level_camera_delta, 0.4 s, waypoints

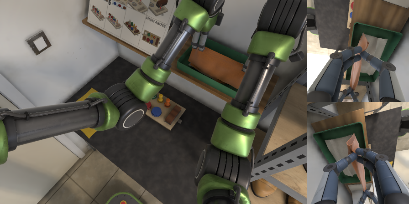R 311 436 391, 4 100 4, -68 6 -73, 0, tips 0 -10 144, 12 3 145, -12 2 146. L 163 436 494, 3 100 5, 49 -6 87, 0, tips 0 15 143, 12 1 144, -12 2 145. Base. Camera 991, 1 85 52, 100 -1 0

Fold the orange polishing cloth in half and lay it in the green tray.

R512524516503500498501t500512494i500492496m500489495 L510524515503499498500t500492497i500508496m500508496 B500501500
